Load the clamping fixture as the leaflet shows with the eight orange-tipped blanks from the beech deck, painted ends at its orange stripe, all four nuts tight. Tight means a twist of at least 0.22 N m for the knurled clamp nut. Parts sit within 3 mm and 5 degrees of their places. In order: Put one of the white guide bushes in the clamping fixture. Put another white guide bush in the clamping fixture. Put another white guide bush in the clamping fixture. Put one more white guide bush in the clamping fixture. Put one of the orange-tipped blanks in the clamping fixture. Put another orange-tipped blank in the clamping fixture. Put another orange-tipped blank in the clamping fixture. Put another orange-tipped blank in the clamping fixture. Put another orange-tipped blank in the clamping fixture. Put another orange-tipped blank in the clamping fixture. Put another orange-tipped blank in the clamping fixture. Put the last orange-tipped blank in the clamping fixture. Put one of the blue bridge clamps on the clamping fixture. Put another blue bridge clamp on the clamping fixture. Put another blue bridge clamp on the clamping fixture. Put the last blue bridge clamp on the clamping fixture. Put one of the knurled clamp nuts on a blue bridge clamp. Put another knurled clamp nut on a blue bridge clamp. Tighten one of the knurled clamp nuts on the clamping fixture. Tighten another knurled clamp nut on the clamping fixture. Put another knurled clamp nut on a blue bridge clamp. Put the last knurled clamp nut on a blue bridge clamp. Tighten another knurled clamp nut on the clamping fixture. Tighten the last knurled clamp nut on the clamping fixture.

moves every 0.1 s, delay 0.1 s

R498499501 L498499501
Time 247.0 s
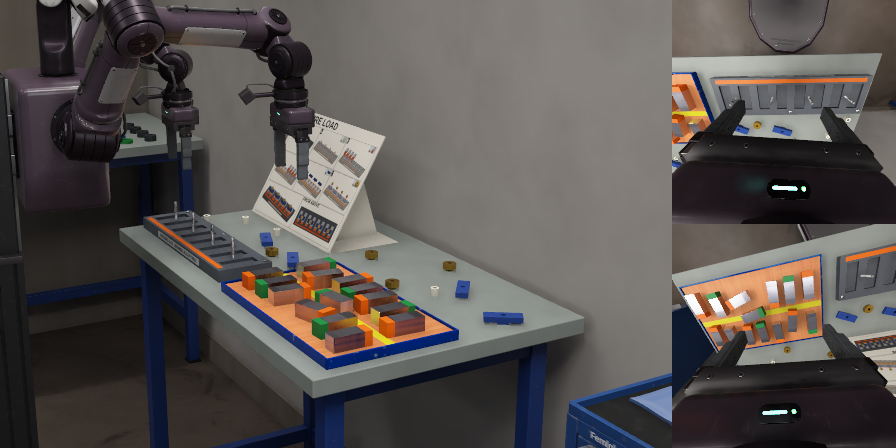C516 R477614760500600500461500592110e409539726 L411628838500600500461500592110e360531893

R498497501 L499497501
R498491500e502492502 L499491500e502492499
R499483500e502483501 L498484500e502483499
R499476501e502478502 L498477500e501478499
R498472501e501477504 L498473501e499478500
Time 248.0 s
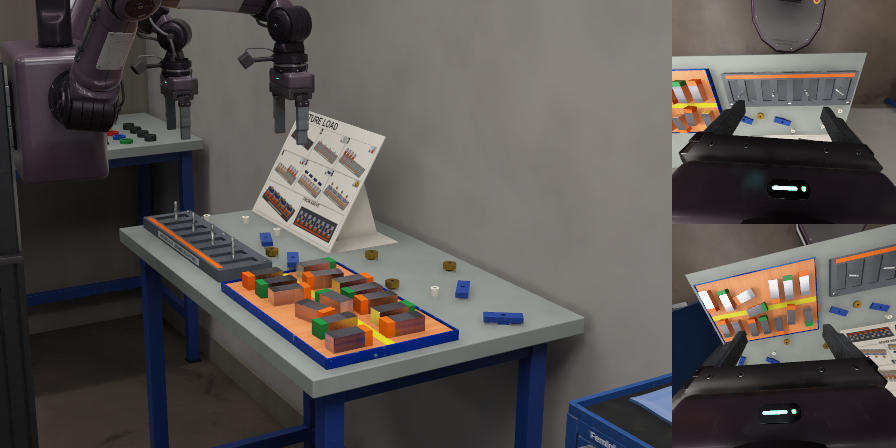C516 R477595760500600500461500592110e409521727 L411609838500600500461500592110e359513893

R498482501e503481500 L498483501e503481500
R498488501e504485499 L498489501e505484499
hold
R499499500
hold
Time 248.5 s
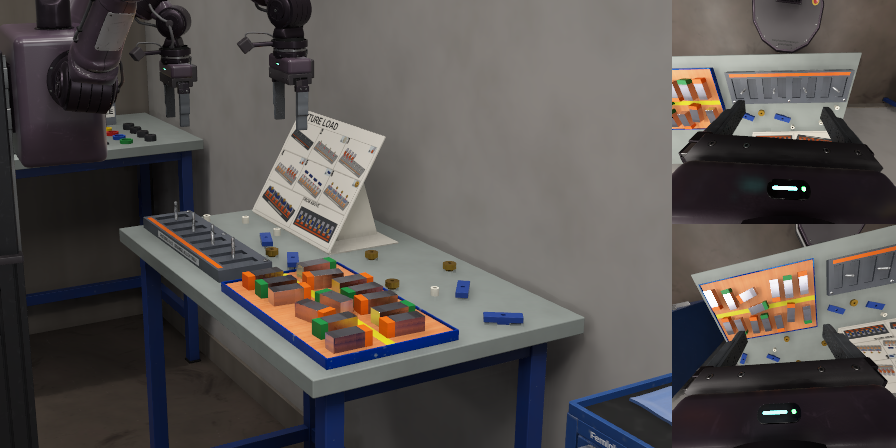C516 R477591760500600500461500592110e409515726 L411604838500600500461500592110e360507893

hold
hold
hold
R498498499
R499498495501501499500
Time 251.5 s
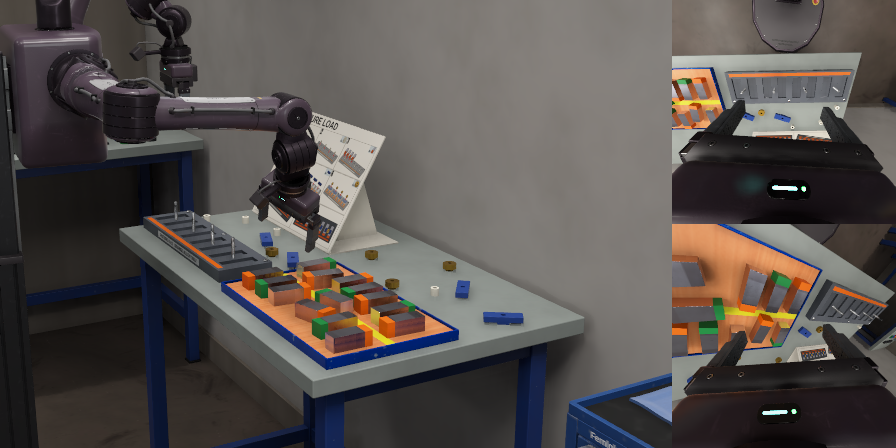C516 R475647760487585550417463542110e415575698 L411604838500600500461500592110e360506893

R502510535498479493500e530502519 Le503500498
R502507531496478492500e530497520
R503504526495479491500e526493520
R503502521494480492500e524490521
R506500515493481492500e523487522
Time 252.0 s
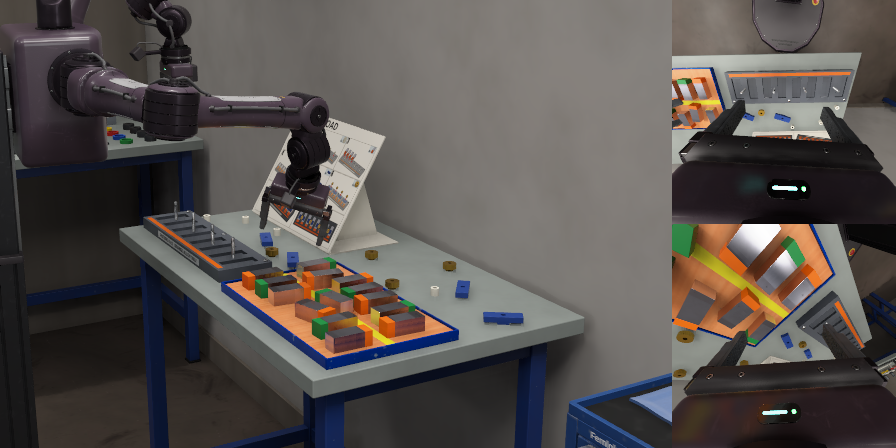C516 R477651776482591537403478507110e430572709 L411604838500600500461500592110e360507893

R508498510492482491500e519484519
R509496506492484491500e516482519
R510494503492485492500e514482518
R511493500492487492500e512482518
R511492497491488492500e509482516
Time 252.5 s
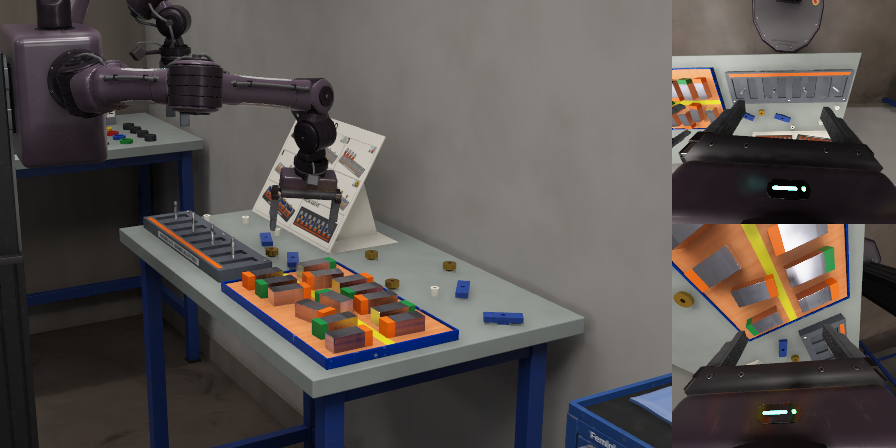C516 R483649779488598518403492479110e437563718 L411604838500600500461500592110e360507893

R511490495492490493500e507481515
R510490494493491494500e505484512
R509491494493493495500e505487512
R507492495494494496500e504488511
R506493496495495496500e502490508
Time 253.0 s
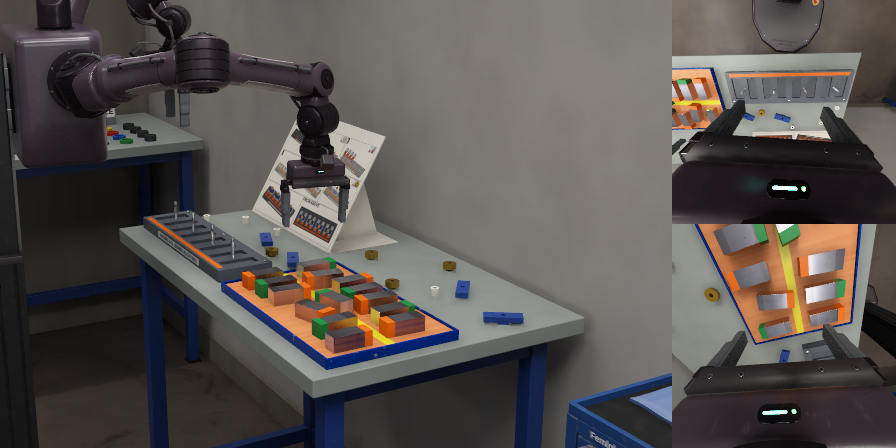C516 R489644776497600504407498464110e439555724 L411604838500600500461500592110e360507893

R504494496497497497500e501493505
R502495498498498498500
hold
R499499500
hold
hold
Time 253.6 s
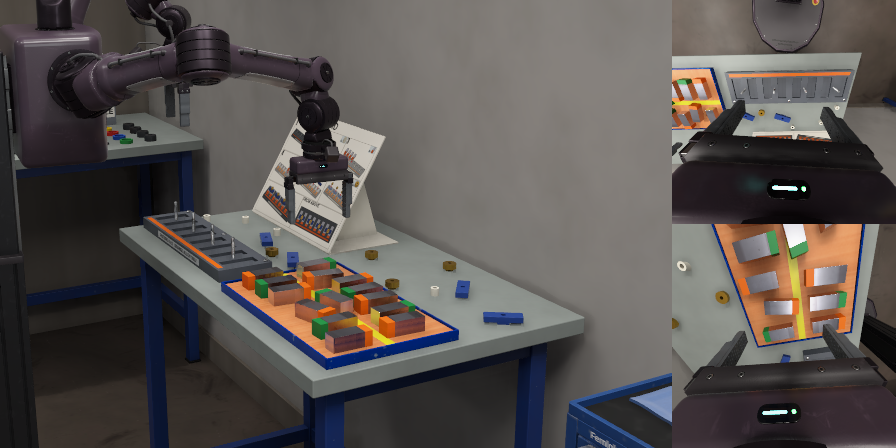C516 R491643774500600500408500461110e439552725 L411604838500600500461500592110e360507893

hold
hold
hold
R497498501
R496498501
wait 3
B502497503
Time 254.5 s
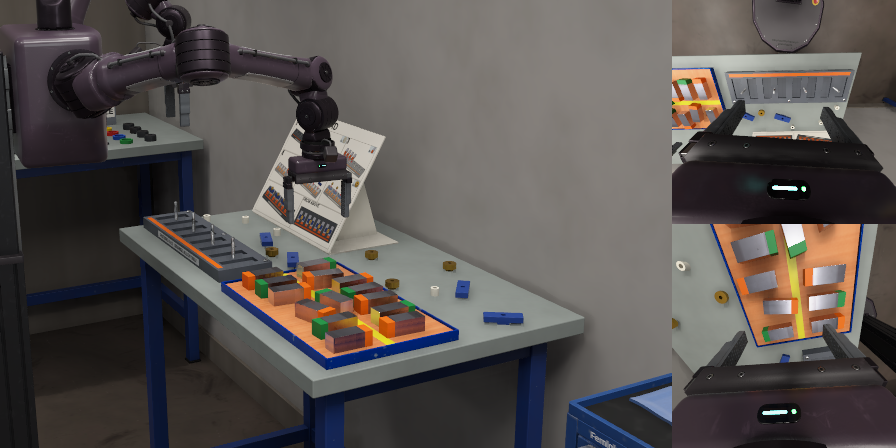C516 R490643775500600500408500461110e439552725 L411604838500600500461500592110e360507893

B507487514
B513474527
B519463538
B523458544
B523457546
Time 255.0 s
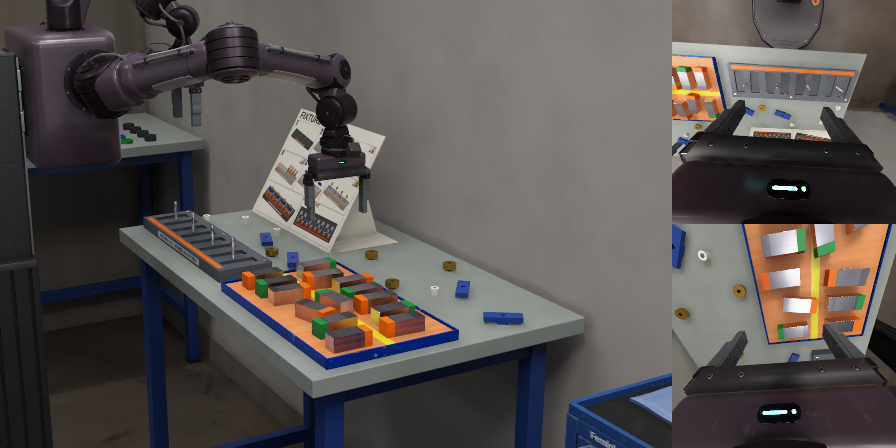C516 R506643781500600500413500451110e461553726 L421604835500600500451500587110e364507884

R499499500 B520461541
B516471531
B509484518
hold
hold
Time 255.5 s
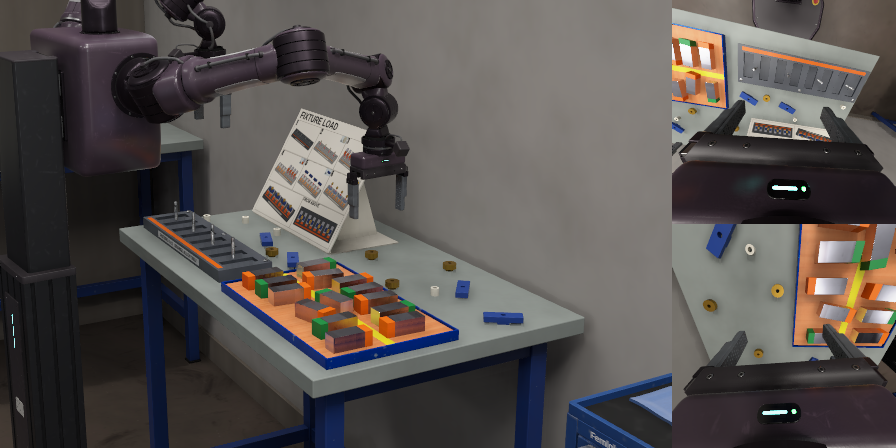C516 R521643788500600500418500443110e481552729 L430604834499600500443500582110e367507878

hold
hold
hold
hold
hold
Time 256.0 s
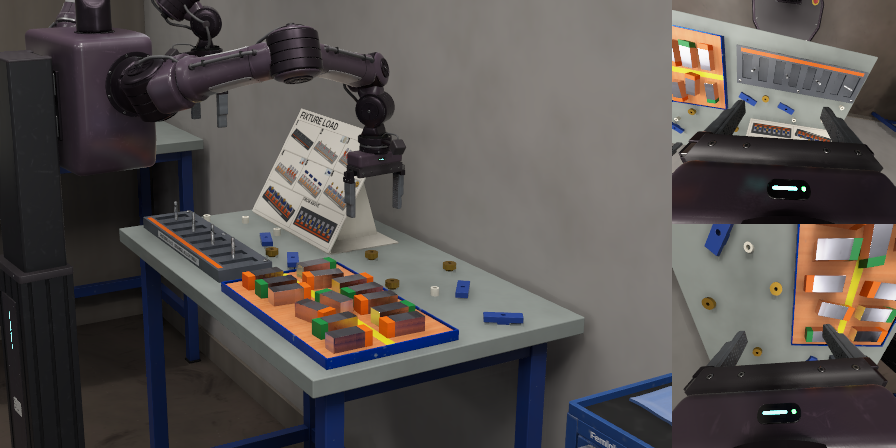C516 R520643788500600500418500443110e480553729 L430604834499600500443499582110e368507877

hold
hold
hold
R504504497500500500460 L500503504500496500460
R511511494500500500460 L502509509500490500460
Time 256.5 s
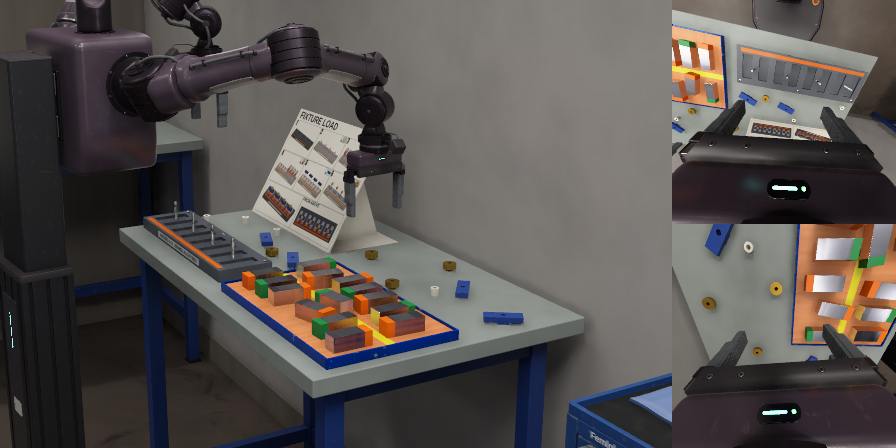C516 R520643787500600500418500443110e480553729 L429604834500600500441500581110e368507877

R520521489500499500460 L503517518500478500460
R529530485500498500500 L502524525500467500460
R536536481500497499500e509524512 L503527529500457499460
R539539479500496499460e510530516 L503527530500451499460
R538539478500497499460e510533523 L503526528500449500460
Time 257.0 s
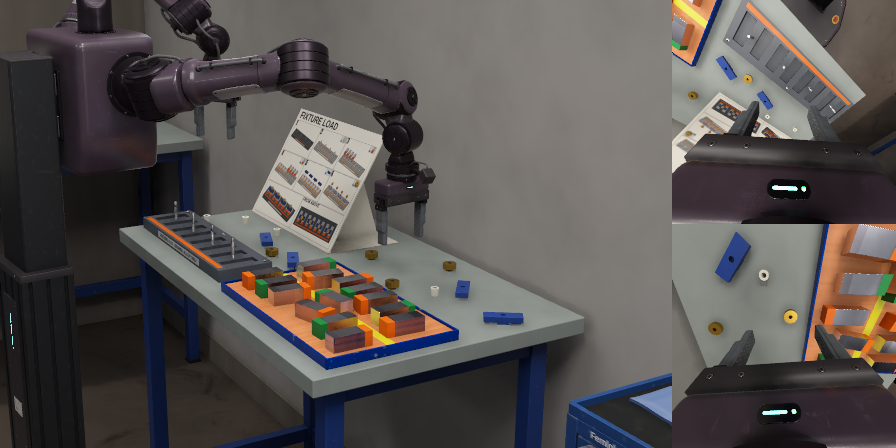C516 R538661779499600500421500439073e484563735 L432617848500600500404500527070e373514887

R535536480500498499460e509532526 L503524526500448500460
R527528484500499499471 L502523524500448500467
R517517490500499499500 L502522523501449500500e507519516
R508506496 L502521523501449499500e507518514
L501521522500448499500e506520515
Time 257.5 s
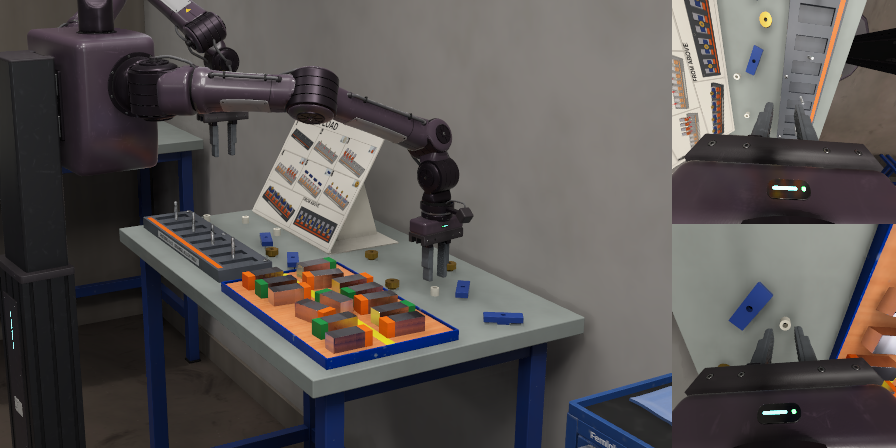C516 R551674771500600500422500437030e487574745 L434630861500600500425500434029e377525897

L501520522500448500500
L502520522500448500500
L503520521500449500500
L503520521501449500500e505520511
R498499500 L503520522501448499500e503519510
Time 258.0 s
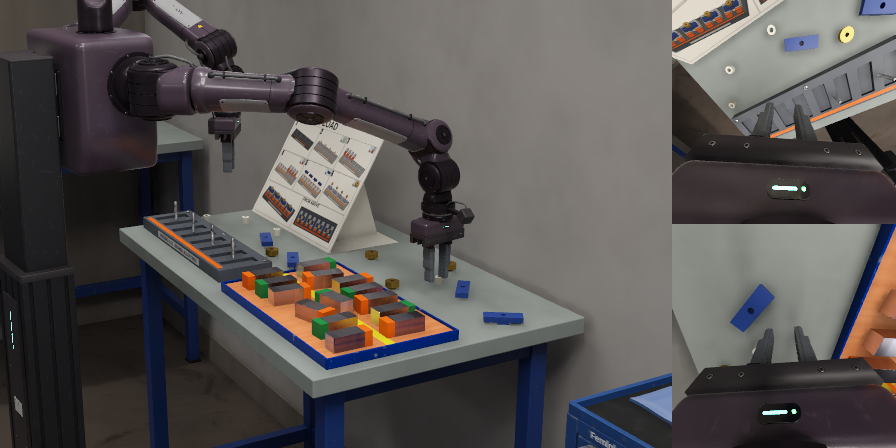C516 R551674772500600500422500437030e487574745 L436642873499600500514500401029e379536905

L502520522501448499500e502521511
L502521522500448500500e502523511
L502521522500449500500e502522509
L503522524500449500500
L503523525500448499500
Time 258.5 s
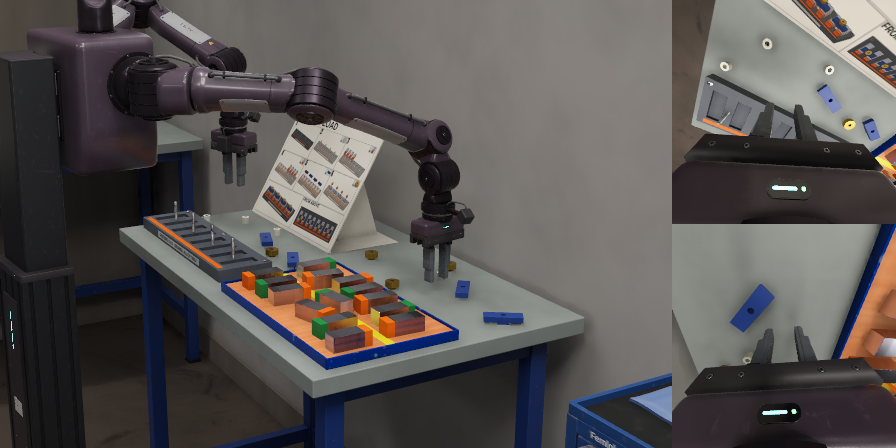C516 R551674772500600500422500437030e487574745 L439654885500600500590500457029e378548911

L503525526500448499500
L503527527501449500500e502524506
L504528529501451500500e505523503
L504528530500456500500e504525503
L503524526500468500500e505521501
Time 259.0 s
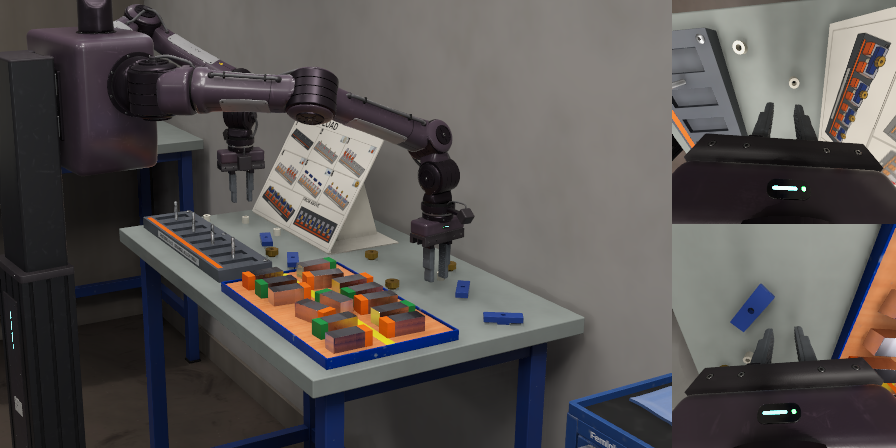C516 R551674772500600500422500437030e487574745 L441668899500600500591500541029e378559914

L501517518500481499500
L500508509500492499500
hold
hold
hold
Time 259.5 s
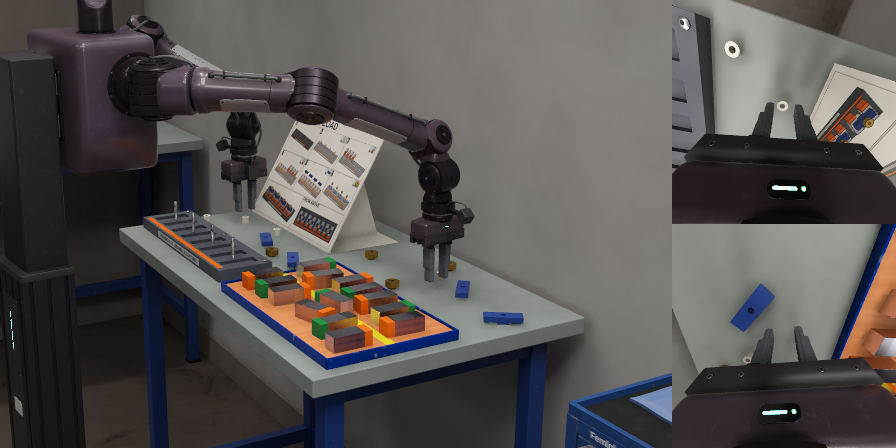C516 R551674772500600500422500437030e487574744 L442674906500600500578500563029e378566915

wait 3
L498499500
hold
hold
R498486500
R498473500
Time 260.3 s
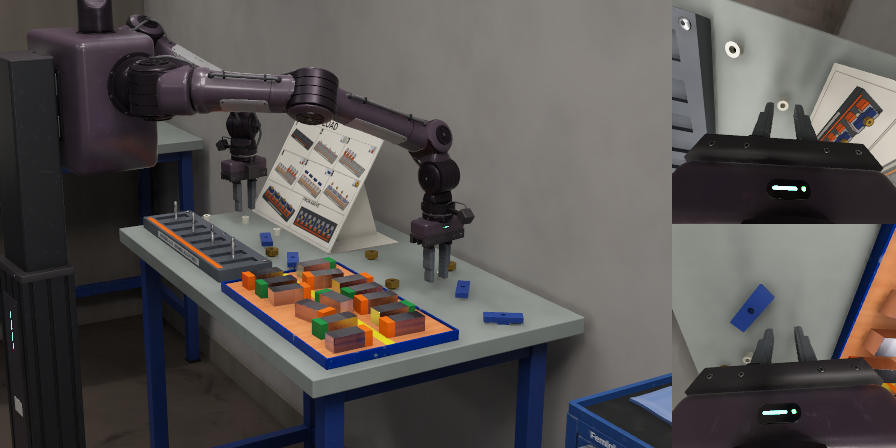C516 R551673771500600500422500437030e487574745 L442674906500600500578500562029e378566915

R498466500
R497466499
R497476500
R498489500
R498496500
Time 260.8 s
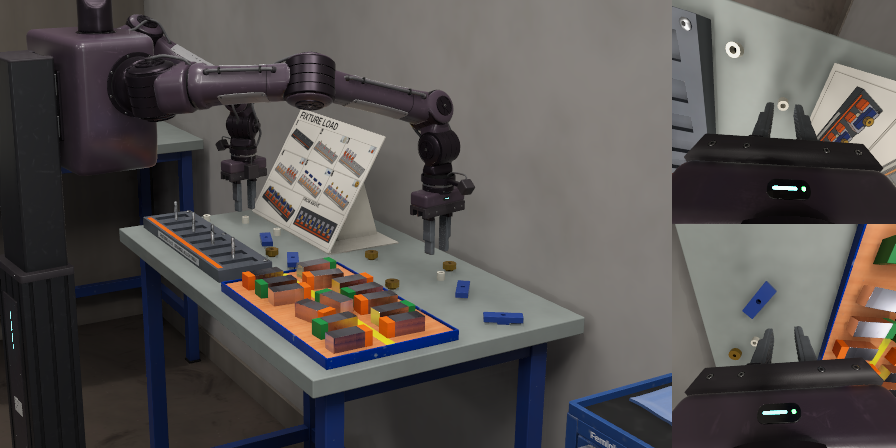C516 R551659772500600500422500437030e486566741 L442674906500600500578500563029e378566915

hold
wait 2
L498499500
B500500501
B500500511
B500500528
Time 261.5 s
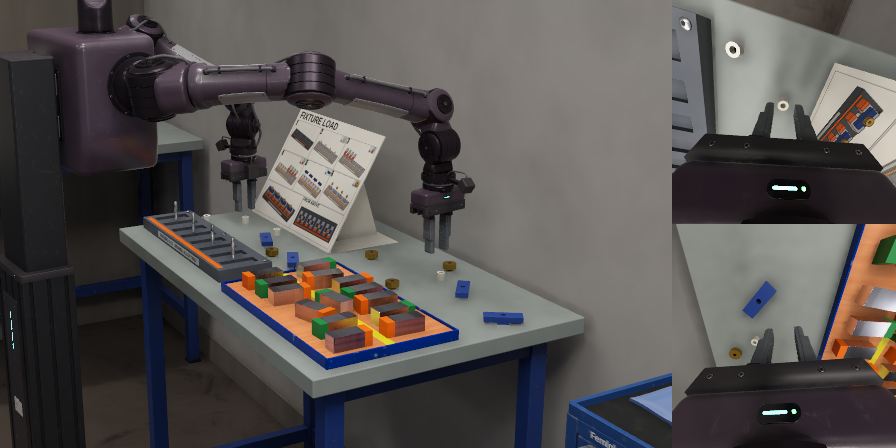C516 R551658772500600500422500437030e486566741 L442674906500600500578500563029e378566915

B500500544
B500500551
B500500549
B500500538
B500500520
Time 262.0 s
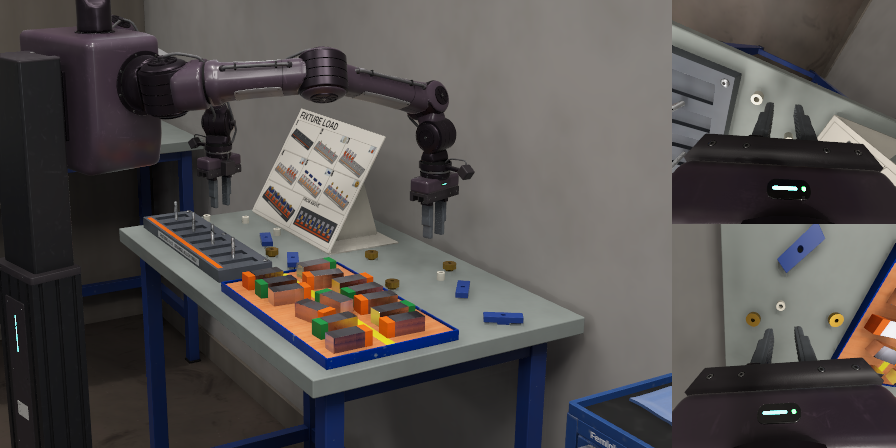C516 R551658804500600500434500425030e493566763 L421674918500600500566500575029e355566915

hold
R500500497
hold
hold
hold
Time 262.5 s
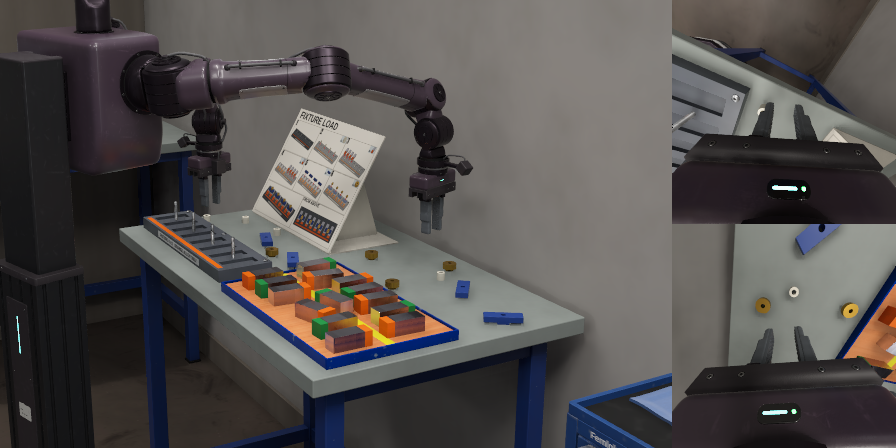C516 R552659806500600500435500424030e493566764 L419674918500600500565500576029e354566915

hold
hold
hold
R500504495 L503499497
R503512490 L509499494
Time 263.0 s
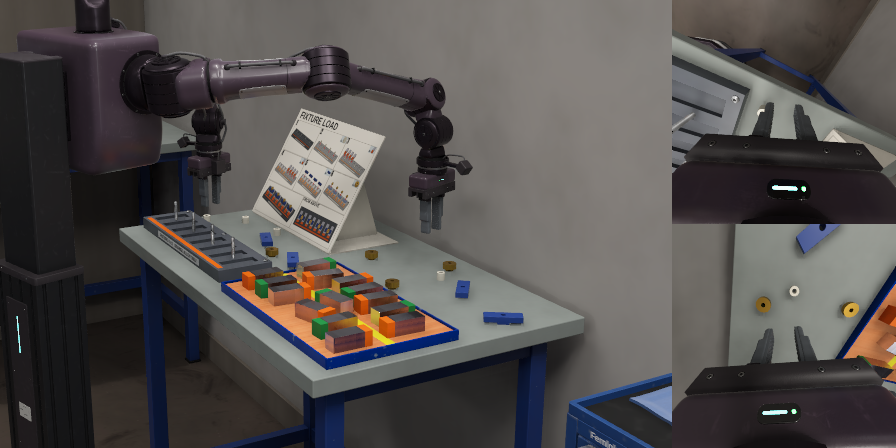C516 R551659807500600500436500424030e493566764 L419674918500600500565500576029e355566915

R507523482500501500500 L520500487
R510531477 L531500481500501500500
R509529479 L538499478
R505521485 L538499477
R501510491500501499500 L530499481
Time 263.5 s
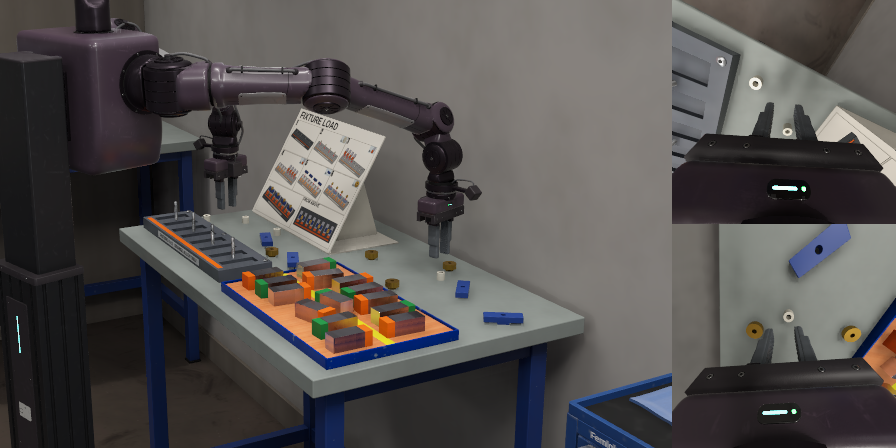C516 R556672797500600500435500424030e493574765 L435674909500600500566500575029e370568910

L519500487500501499500e522502489
Re500505505 L508499495
L501499499
hold
hold
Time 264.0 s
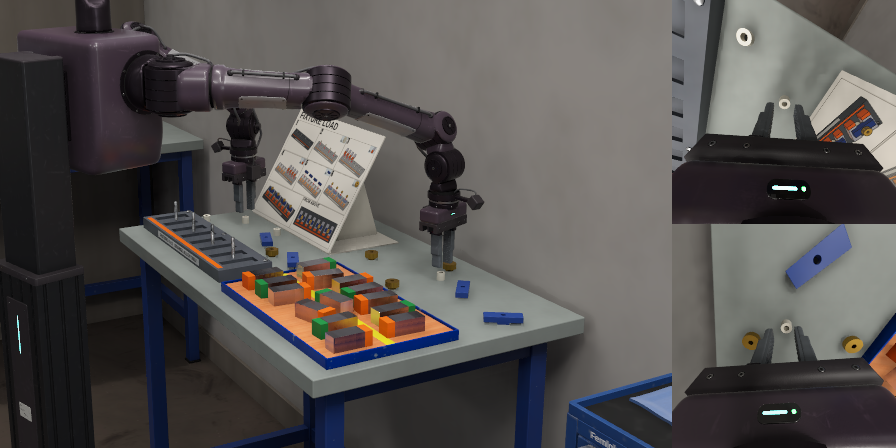C516 R557674796500600500434500425030e493575764 L442674905500600500566500575029e376569907

R497504499 L499504500
R496509497 L499510501
R496512498 L498513501
R497513499 L498514500
R498510500 L498511500
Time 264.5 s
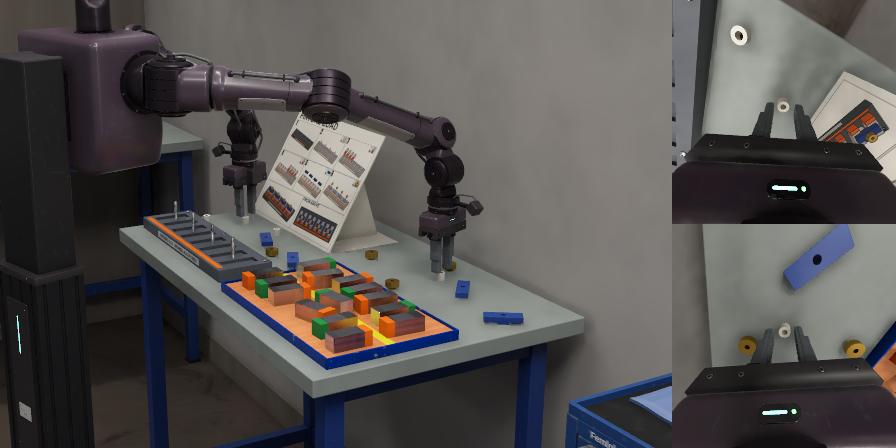C516 R556678795500600500434500425030e493577764 L442678905500600500566500575029e376571907

R498505500 L498507500
hold
R497499499
hold
hold
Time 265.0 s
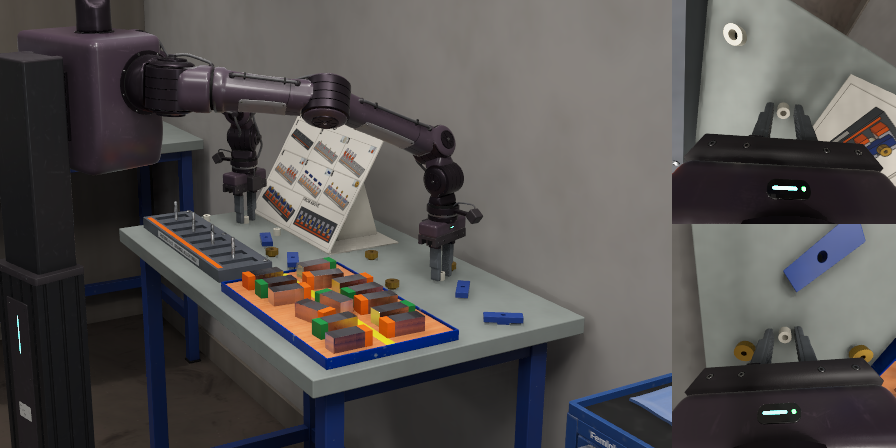C516 R556681795500600500434500425030e493580766 L442681905501600500566500575029e377574907

R498499500500500500471 L499499500500500500471
hold
L498500500
hold
hold
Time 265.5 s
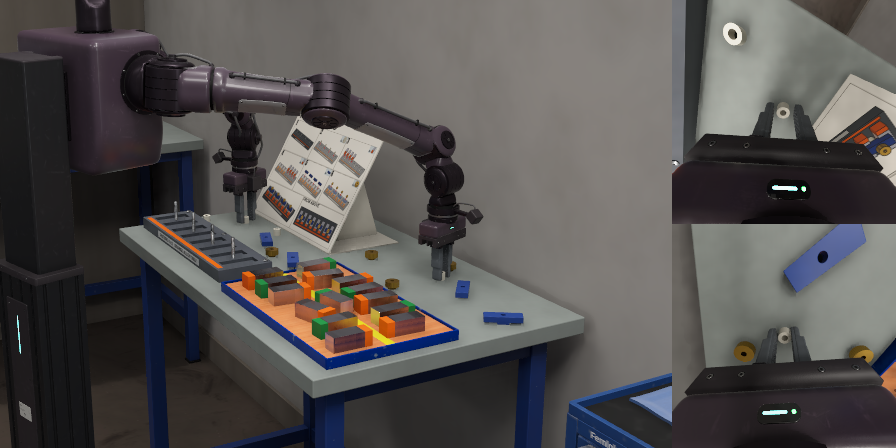C516 R556682795500600500434500425016e493580766 L442681905500600500566500575017e377574907

hold
R497498500 L498498499
R492497501 L496490498
R485496503 L491481497
R472494507 L480475493e483482509
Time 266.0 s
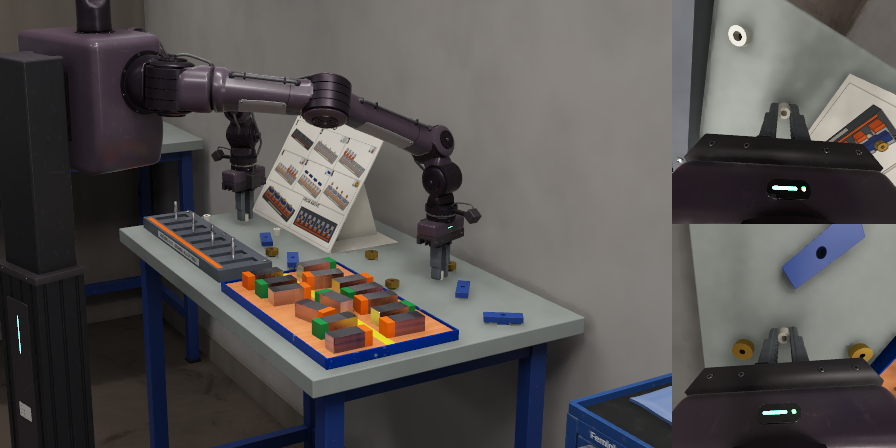C516 R554681796500600500434500425016e493578763 L441677905501600500566500575016e375571908

R460492512 L468472488e475479511
R450489516 L458473484
R443488518 L454477482
R441489519 L452481481
R442490519 L452483481
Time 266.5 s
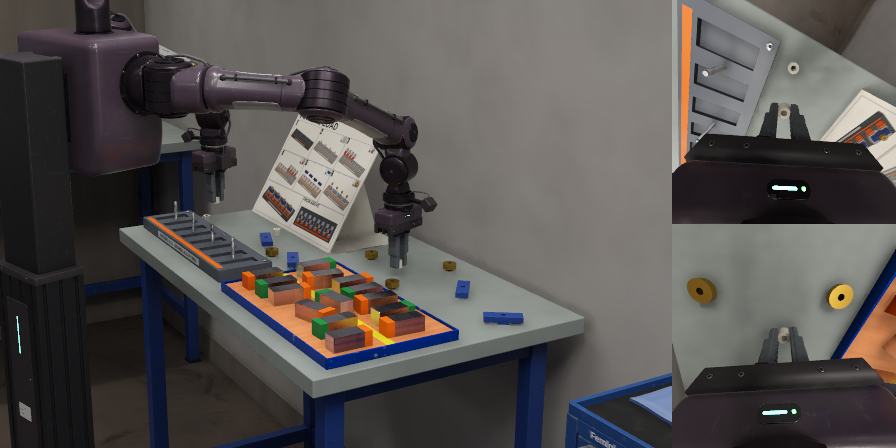C516 R530677804501600500434501425016e492574749 L422665897501600500566499575016e359563914

R442490519e499496497 L454486483e467492504
R441490519e501495502 L460489485
R441490519 L470495488
R442490519 L481499492
R442490519 L491501496
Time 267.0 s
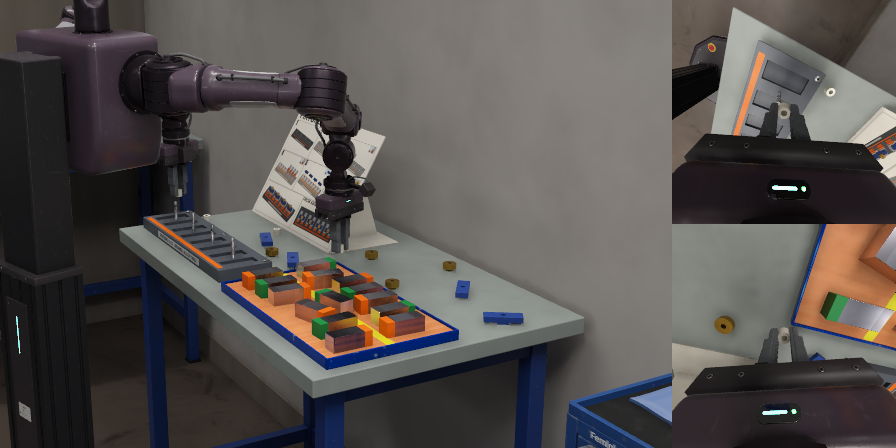C516 R495671815501600500434501425016e492573747 L401659888501600500566500575016e339560916

R442490519
R442490519e505498529 L499500500
R442489518e504495536 Le501499500
R442489519e502489543 Le501501500
R442490519e498485551
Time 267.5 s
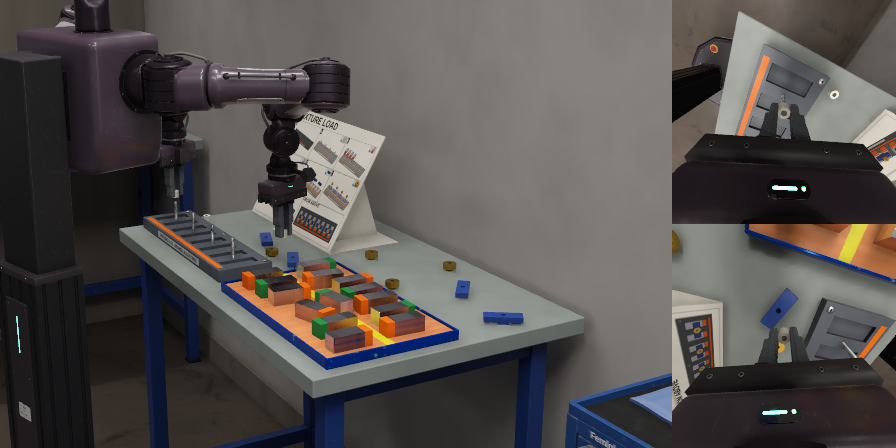C516 R464665826501600500434501425016e493570764 L400660888500600500566500575016e339560916

R442490518e494483554
R443490518e488483557
R446490517e484485554
R452492514e483492546
R465496510e487499532
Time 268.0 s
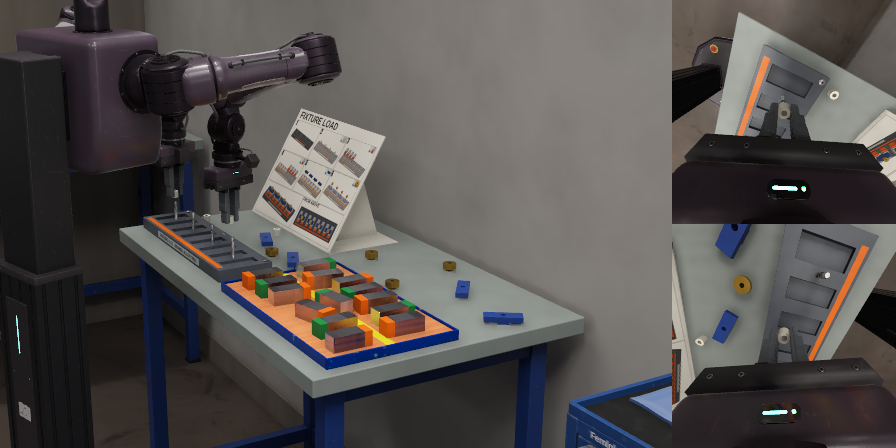C516 R434660836501600500434500425016e486562794 L400660889500600500566500575016e339560916

R478499506
R489499502
hold
hold
hold
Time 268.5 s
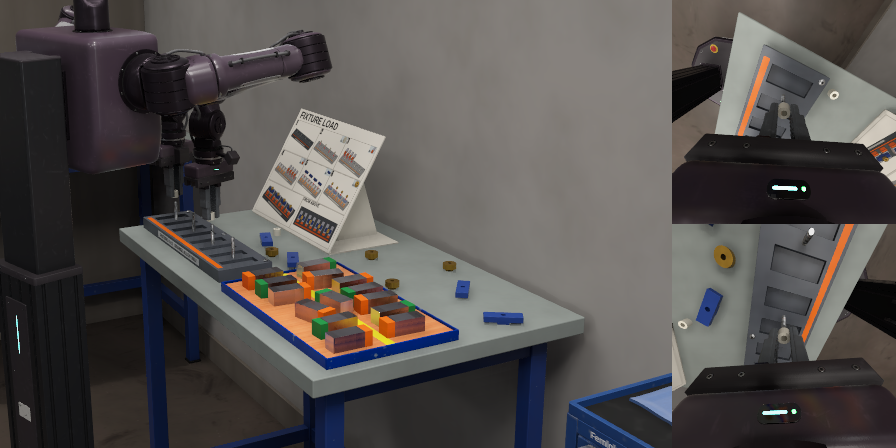C516 R428660837500600500434500425016e484563800 L400660889501600500566500575016e339560916

R500500499
hold
R501500499
R502500499
hold
R500500498
hold
